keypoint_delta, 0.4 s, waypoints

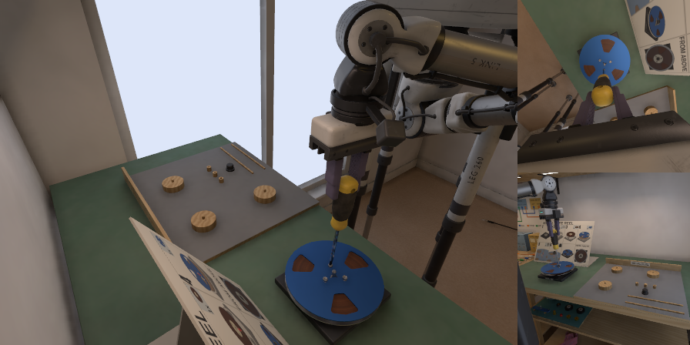R 129 286 393, 1 100 0, -90 0 -43, 31. Camera 520, -1 55 84, 100 1 0

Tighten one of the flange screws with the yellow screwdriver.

R500502498490500458511500544
